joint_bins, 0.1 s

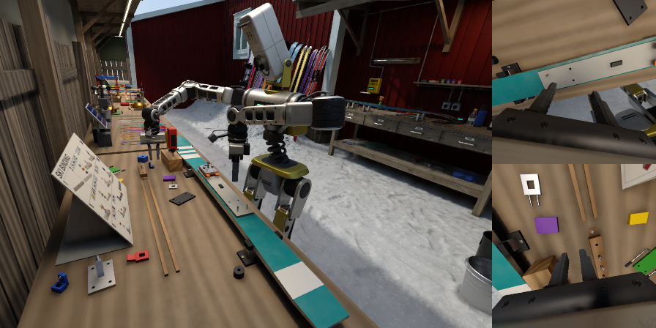R joints 103 66 -123 92 -85 69 -48, 439 -397 104, 0 0 -100, 95 -31 0, 21. L joints 100 39 -103 122 -87 80 -140, 351 113 177, 1 0 -100, -68 -74 0, 65. Torso joints 458. Base. Camera 862 703 515, -64 -68 -36, -74 67 6

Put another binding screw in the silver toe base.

123 125 129 109 134 126 119 50 128 128 128 128 127 128 128 151 129 128 128 128
